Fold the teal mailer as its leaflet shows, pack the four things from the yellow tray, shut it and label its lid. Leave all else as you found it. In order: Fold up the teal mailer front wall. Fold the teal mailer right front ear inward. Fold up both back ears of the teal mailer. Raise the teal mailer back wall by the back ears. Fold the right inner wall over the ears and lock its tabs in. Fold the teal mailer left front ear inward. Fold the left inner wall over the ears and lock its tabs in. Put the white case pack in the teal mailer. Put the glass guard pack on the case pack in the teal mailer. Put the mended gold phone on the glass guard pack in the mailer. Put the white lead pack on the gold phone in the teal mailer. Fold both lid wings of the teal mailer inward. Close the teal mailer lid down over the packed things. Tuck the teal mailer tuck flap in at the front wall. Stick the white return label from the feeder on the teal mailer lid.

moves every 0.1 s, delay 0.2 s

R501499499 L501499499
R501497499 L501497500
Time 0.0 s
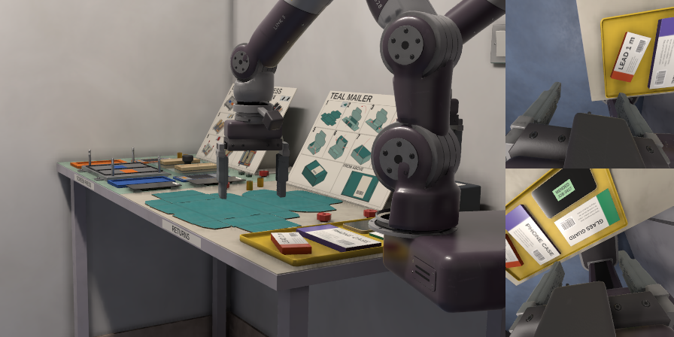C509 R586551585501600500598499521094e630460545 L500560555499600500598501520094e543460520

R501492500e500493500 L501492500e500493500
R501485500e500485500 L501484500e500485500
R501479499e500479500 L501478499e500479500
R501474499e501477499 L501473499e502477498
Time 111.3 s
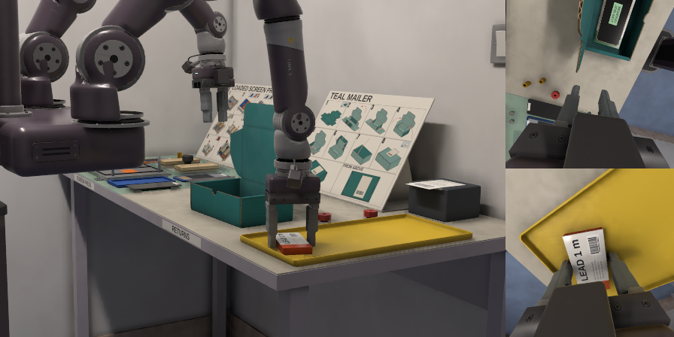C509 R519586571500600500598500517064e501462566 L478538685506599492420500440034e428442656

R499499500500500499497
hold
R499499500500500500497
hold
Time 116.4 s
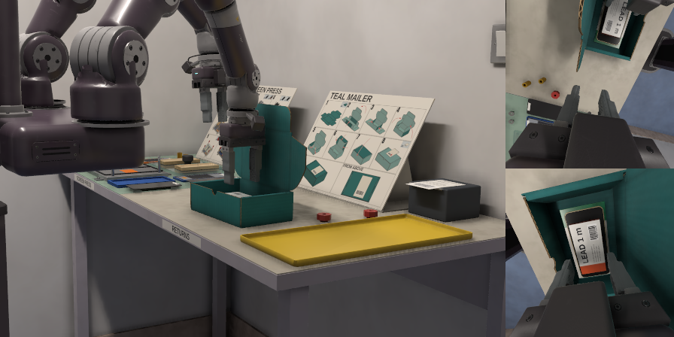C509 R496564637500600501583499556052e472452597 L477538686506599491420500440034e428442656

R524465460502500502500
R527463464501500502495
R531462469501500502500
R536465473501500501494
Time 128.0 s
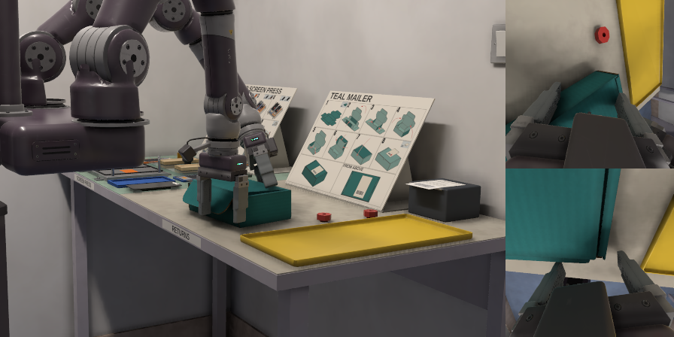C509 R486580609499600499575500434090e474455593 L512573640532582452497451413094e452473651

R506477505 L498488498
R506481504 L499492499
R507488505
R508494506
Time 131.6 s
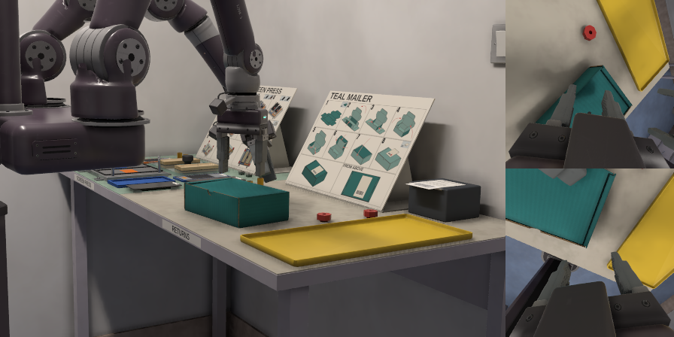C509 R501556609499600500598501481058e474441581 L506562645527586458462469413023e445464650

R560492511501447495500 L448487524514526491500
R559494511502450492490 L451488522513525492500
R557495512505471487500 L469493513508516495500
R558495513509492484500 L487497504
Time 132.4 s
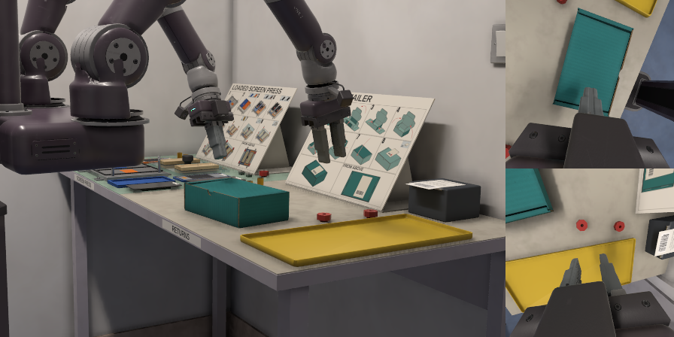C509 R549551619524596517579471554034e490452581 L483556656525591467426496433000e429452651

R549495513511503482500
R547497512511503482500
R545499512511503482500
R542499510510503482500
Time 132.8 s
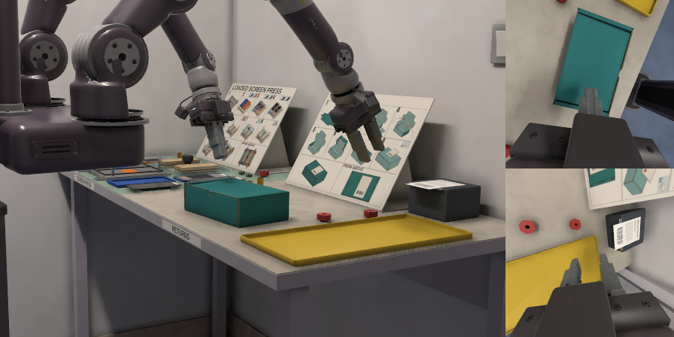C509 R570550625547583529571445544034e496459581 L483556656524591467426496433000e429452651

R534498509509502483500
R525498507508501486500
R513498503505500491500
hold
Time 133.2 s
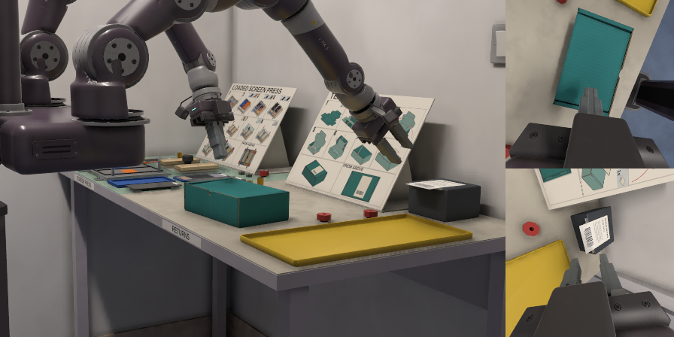C509 R585550629564567537558426534034e500467582 L483556656524591467426496433000e429452651

hold
hold
hold
hold
R500510502505500492500
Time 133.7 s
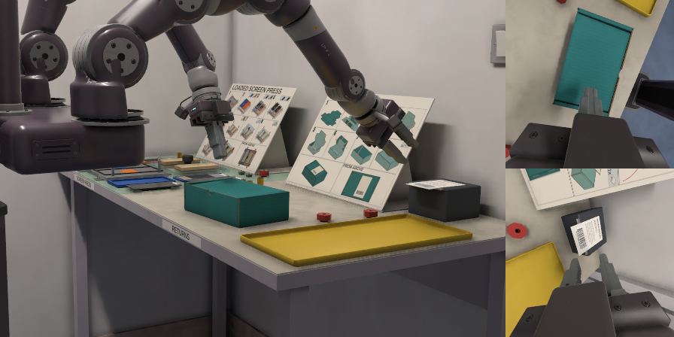C509 R586550630566564538555423532034e501468582 L483556656524591467426495433000e429452651

R500521503510500484500
R499527503512500480500
R500526504512500479497
R499525505512500478497
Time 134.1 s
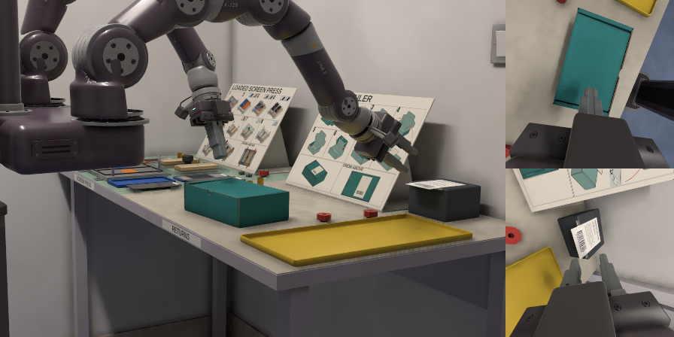C509 R586557631576547544541412523034e503477583 L483556656524591467426495433000e429452651

R500525505511500479500
R507520508508499485500
R516513512505499491500
R521506514503500495500
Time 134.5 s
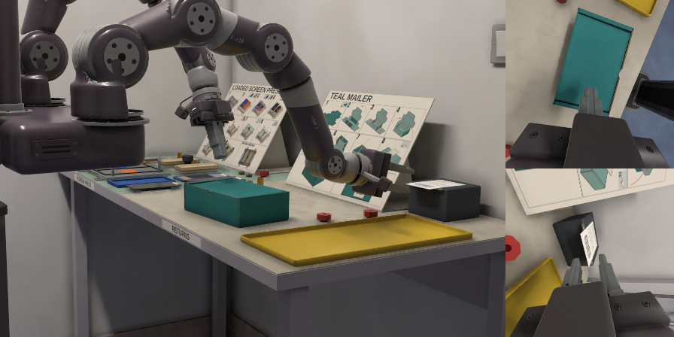C509 R588567634585519550516402510031e505500585 L483556656524591467426496433000e429452651

R520502513502500498469
R512499508
R504498502500500500500
hold
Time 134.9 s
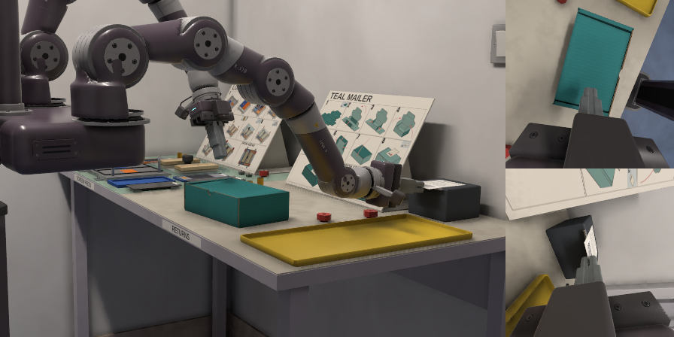C509 R595568639585513551511401507000e505510586 L482556656524591467426496433000e429452651

hold
L500499500
hold
hold
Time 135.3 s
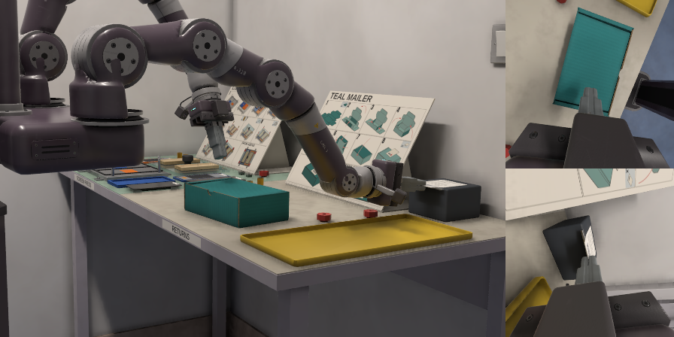C509 R596568639585513550511401507000e505511586 L483556656524591467426496433000e430452651

hold
R495478499499500503500
R487458497497500505500
R467456495496498507500
R451469493496496508500
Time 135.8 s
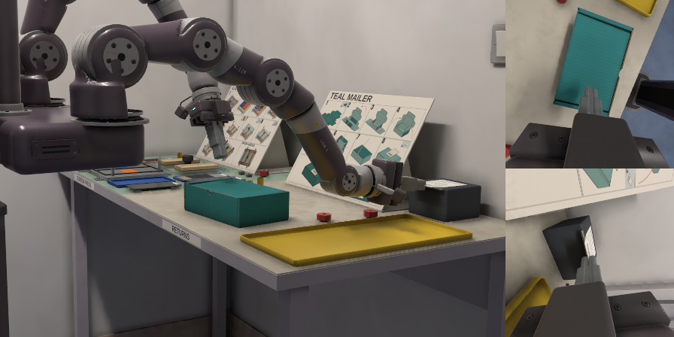C509 R595563639585515550513401508000e505499586 L483556656524591467426495433000e429452651

R442481493495496508500
R440486493495496507500
R440488493495495507500
R440488493495495508500
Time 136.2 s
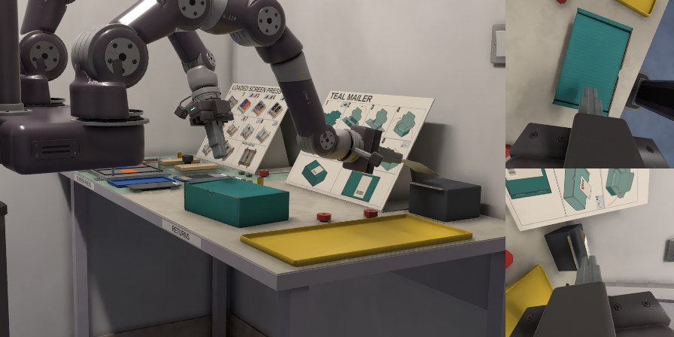C509 R575552636581527552523404515000e497475586 L483556656524591467426495433000e429452651

R439488493495496508500
R437488494495496507500
R437492498496497506500
R438496501496499506500
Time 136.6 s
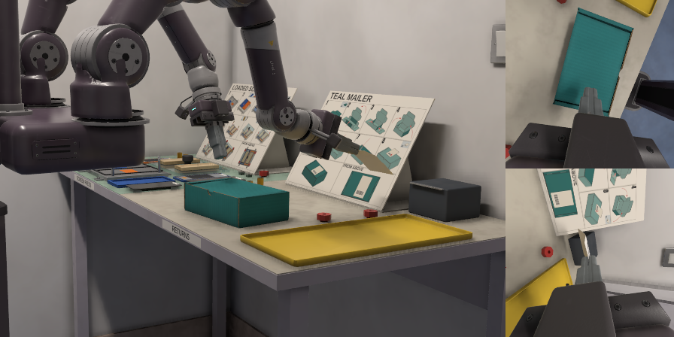C509 R550547632574539554531408523000e484459585 L483556656524591467426495433000e429452651

R438498503496500505500
R437499504496500505500
R437499504497500505500
R437500503497500505500
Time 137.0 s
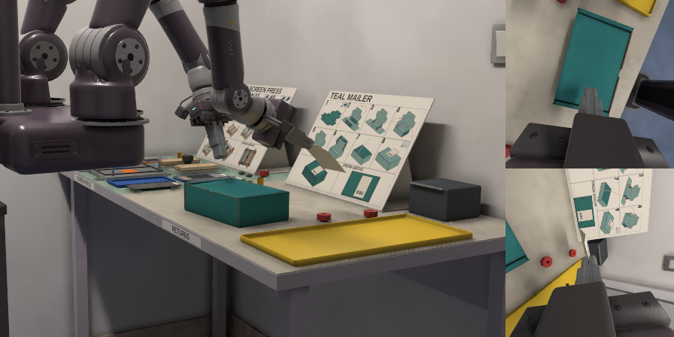C509 R524545633570548553538412529000e469451588 L483556656524591467426495433000e430452651

R437500503496500505500
R440503503496500505500
R456515502
R473528500499500502500
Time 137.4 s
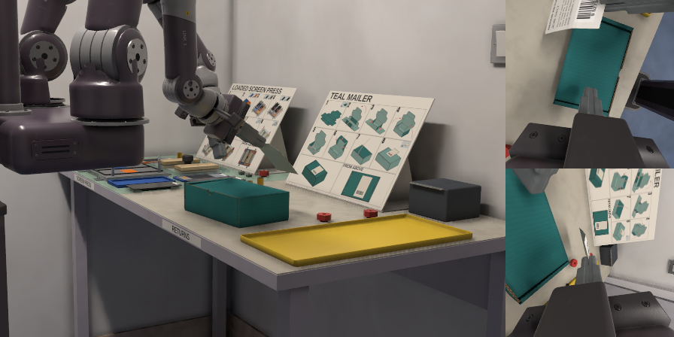C509 R499545634567555550544416533000e452447591 L483556656524591467426495433000e430452651

R486533496
R489531493
R490527492
R491524493
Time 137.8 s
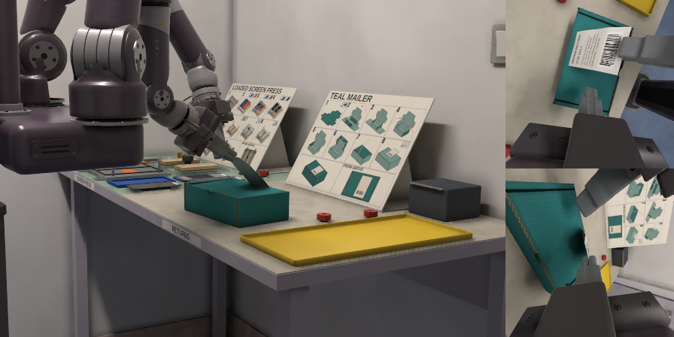C509 R489557634566557548546418534000e448457600 L483556656524591467426495433000e430452651

R494521495
R496517496
R497510498
hold
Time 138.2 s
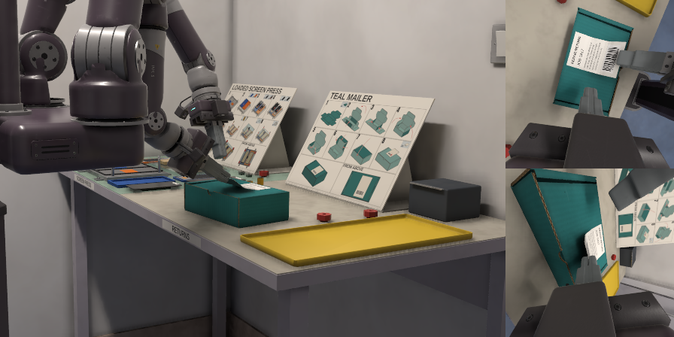C509 R486567632566557549546418534000e447466605 L483556656524591467426496433000e430452651

hold
hold
L518506492505503502500e511510491
Re501499496 L536512483510505505500e527516484
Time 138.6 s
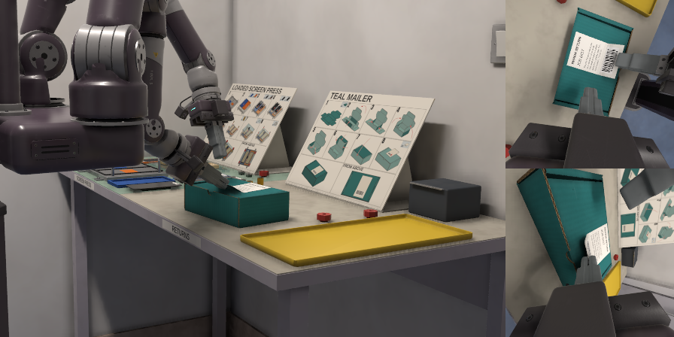C509 R485568631566557549545418534001e446467605 L483556656524591467426495433000e430452651

L545515478512506506500
R501500499 L544515480511506505500
L532520485508504504500
R500501499 L519522491505502502500
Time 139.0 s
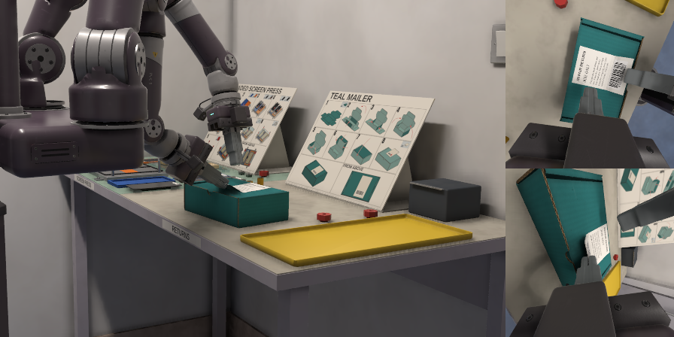C509 R485568631566556549545417534000e446467604 L497561650516596478422498438000e443460644

R500499499 L508520495503501500500
R500497499500500501512 L502515498
L500507499
hold
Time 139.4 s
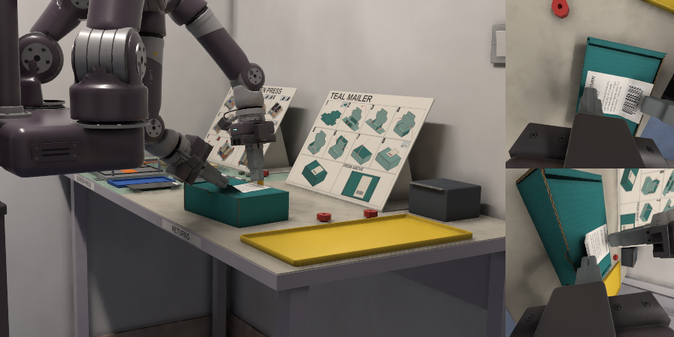C509 R485568631566557549546418534000e446466604 L505570646512598484420500440000e449467642

hold
R502498497
R514498481
R527498464
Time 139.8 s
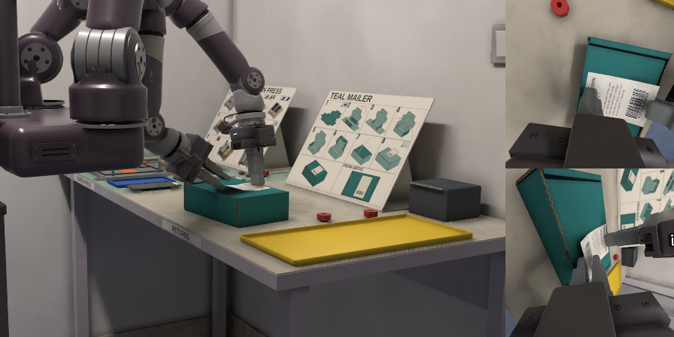C509 R485567631566557549546418534012e447466603 L505570646513598484420501440000e449467642

R535498457499500500500
R534498464
R522505479
R509510491 L498503499
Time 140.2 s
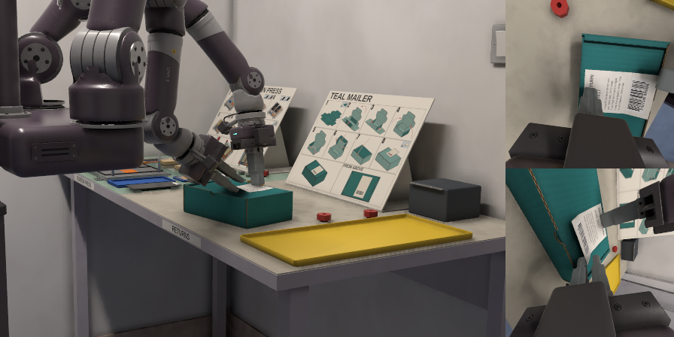C509 R496566618565558549546418535012e463465596 L505570646513598484420500440000e449467642

R501508498 L493503495
L486503490
L482503487
L481503486
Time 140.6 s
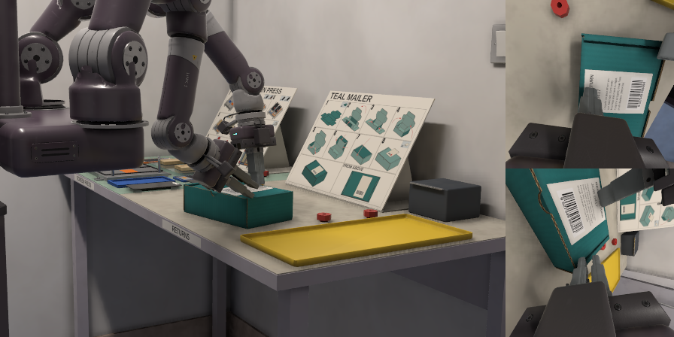C509 R500569615566557549545418534010e467468595 L503570646513598484420501440000e448465641

L481503486
L481503486
L481503487
L481503486
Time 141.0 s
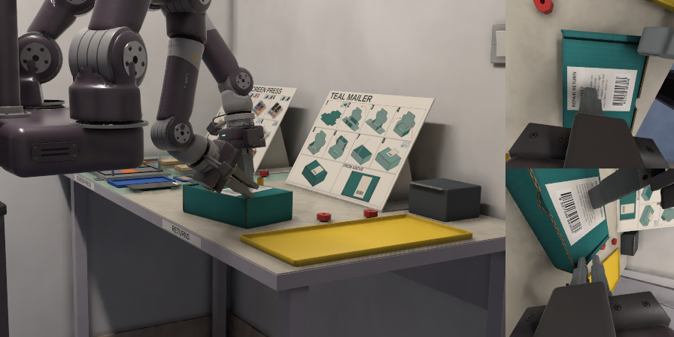C509 R500569615566557549545418534010e467468595 L497571641513598484420501440000e444462639

L481503486
L481503486
L481503486
L483502487
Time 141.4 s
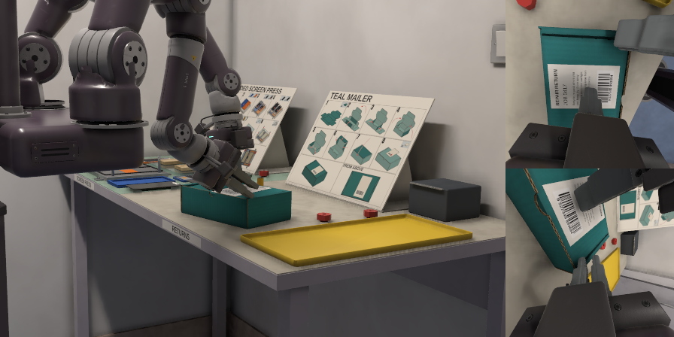C509 R500569614566557549545418534010e467468595 L490571636514598484420502440000e441459636

L487502491
hold
hold
hold
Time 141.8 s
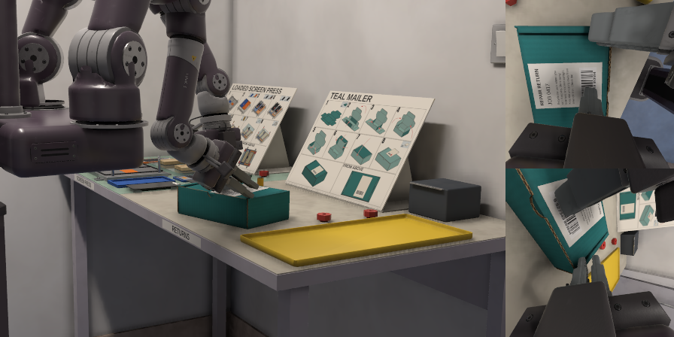C509 R500569614566557549545418534010e467468595 L485571632513598484420501440000e439458634

R504486497500500501504 L496484504502498503500
R508471494500500501530 L494467509504496505521
R511466492 L495462512505496504500
R511472492500500500527 L494468514505497504540
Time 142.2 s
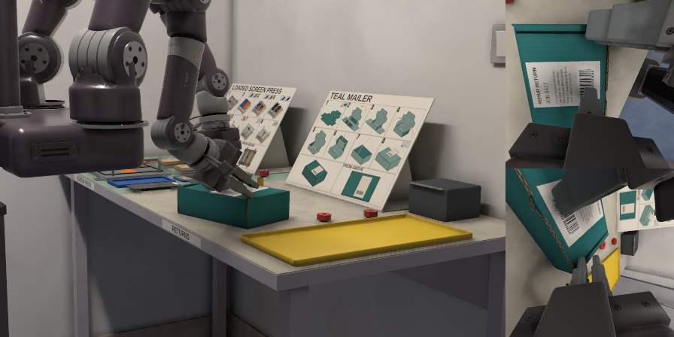C509 R502565614566557549546418534028e467462591 L484567633511598486421500439000e437453634

R513476493 L495473516505497504524
R515478493500500500526 L496475519504497504530
R515478492 L496476519504497504500
R513479492 L495476519504497504524
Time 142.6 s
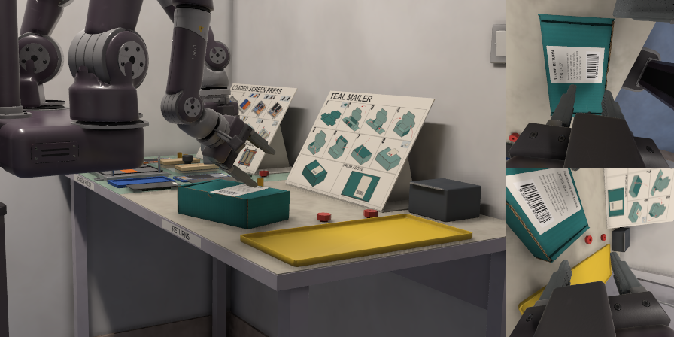C509 R507554611565557549546418534082e469451581 L482554639506600493424500435059e432446634

R507486495 L494476518504497504500
R502495498 L495477517504497503500
L497485511503498502500
hold
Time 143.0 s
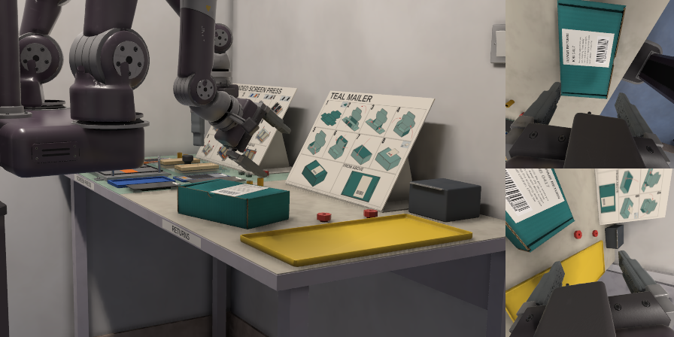C509 R511547608565557549546418534094e469445576 L480545647501600498427500432094e429442635

L499500500
hold
hold
hold
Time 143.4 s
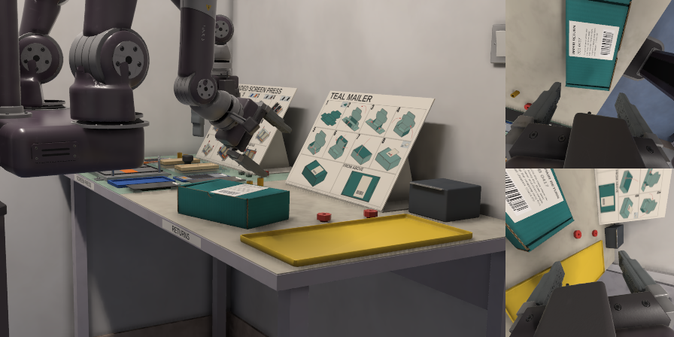C509 R512547608565557549546418534094e469446576 L480542649500600500428500431094e428441635

R499499500
R498499501
hold
hold
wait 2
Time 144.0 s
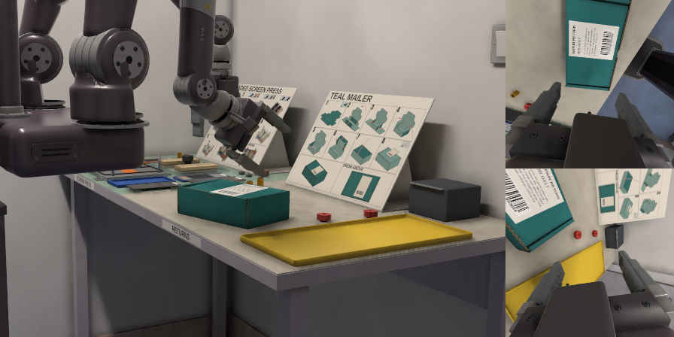C509 R511547608565557549546418534094e469446576 L480542649500600500428500431094e428441635

hold
hold
hold
hold
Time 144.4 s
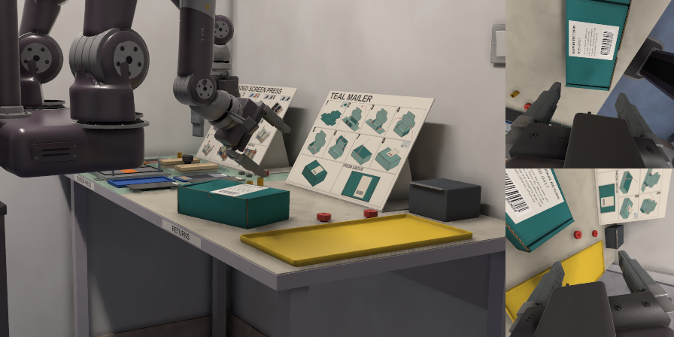C509 R511547608565557549546418534094e469446576 L480542649500600500428500431094e428441635

hold
hold
hold
hold
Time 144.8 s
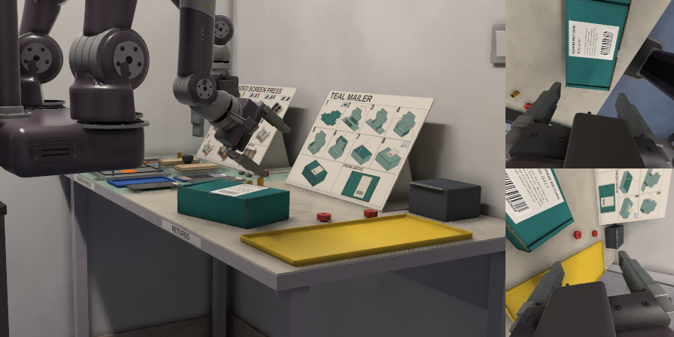C509 R511547608565557549546418534094e469446576 L480542649500600500428500431094e428441635

done
